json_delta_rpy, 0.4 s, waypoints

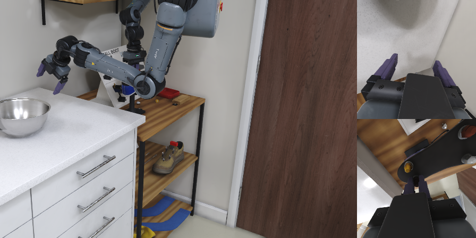R 300 -269 208, 0 0 -100, -59 -81 0, 15. L 574 61 243, 52 -22 -83, 78 -27 56, 94. Base. Camera -171 1634 787, 11 -92 -37, -99 -15 7

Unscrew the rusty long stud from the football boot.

{"right": {"position": {"x": -0.2, "y": 0.0, "z": -0.3}, "rotation": {"roll": 0.0, "pitch": 0.0, "yaw": 0.2}, "grip": 0.29}, "left": {"position": {"x": 0.1, "y": -0.2, "z": 0.1}}, "base": {"forward": -0.1, "left": 0.0, "turn_left": 0.0}}
